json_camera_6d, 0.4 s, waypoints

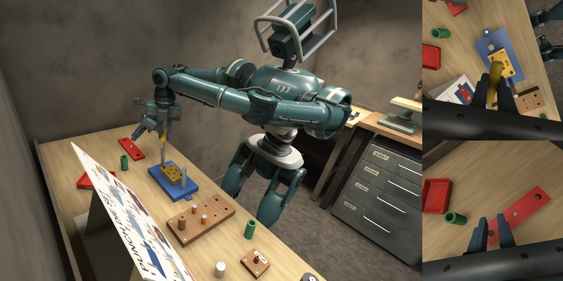R -330 -17 939, -69 69 23, -25 -51 82, 18. L -167 -19 780, -12 85 51, 99 10 6, 16. Base. Camera 594, 11 -86 -50
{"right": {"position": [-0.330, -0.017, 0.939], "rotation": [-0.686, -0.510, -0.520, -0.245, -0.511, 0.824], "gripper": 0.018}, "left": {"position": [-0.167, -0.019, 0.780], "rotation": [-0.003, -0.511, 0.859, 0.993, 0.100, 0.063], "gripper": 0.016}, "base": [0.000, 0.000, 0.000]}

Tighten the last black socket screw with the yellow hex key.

{"right": {"position": [-0.330, -0.017, 0.939], "rotation": [-0.686, -0.510, -0.520, -0.245, -0.510, 0.824], "gripper": 0.018}, "left": {"position": [-0.167, -0.019, 0.780], "rotation": [-0.764, -0.406, 0.502, 0.634, -0.325, 0.702], "gripper": 0.000}, "base": [0.000, 0.000, 0.000]}
